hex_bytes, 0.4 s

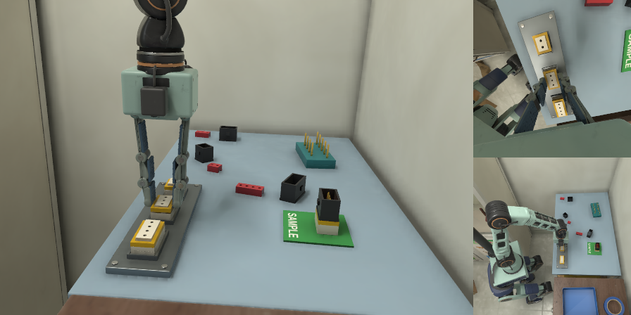R -101 250 572, 0 100 1, 100 0 -5, 29. Base. Camera 301, 1 32 95, 100 -4 0

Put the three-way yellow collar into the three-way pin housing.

7FF80081C800800800FFF800800800
